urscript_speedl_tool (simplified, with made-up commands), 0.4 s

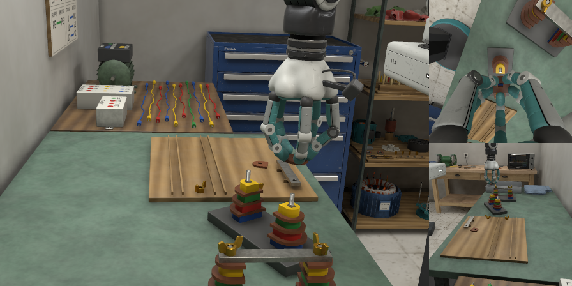R 143 262 791, 0 100 -2, -95 0 32, 25, tips 0 -18 145, 20 -7 146, 14 18 146, -12 17 146, -21 -8 146. Base. Camera 451, 1 31 95, 100 -4 0

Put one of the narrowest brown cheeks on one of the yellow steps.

speedl(in_tool([0.000, -0.002, 0.048, 0.04, -0.03, 0.02]), a=5)
rq_move(238)
set_thumb([0.000, 0.000, 0.000])
set_index([0.000, 0.000, 0.000])
set_middle([0.000, 0.000, 0.000])
set_ring([0.000, 0.000, 0.000])
set_little([0.000, 0.000, 0.000])
set_base([0.000, 0.000, 0.000])
